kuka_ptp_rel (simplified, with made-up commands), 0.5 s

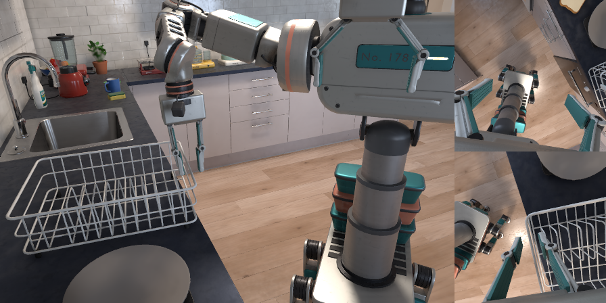R joints -20 109 17 120 -99 89 149, 414 -445 158, 2 7 -100, 63 -77 -4, 36. L joints 130 -1 -94 80 -88 114 -137, 412 -71 376, 0 0 -100, 0 -100 0, 144. Torso joints 365. Camera 1061 -44 532, -83 -38 -41, -40 91 -4

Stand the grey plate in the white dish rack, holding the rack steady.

R: PTP_REL {A1 -2.85, A2 -12.37, A3 4.73, A4 -7.75, A5 14.90, A6 -13.84, A7 -7.06}
R: GRIP(33.0)
L: PTP_REL {A1 0.01, A2 0.12, A3 0.06, A4 0.18, A5 0.01, A6 -0.04, A7 0.10}
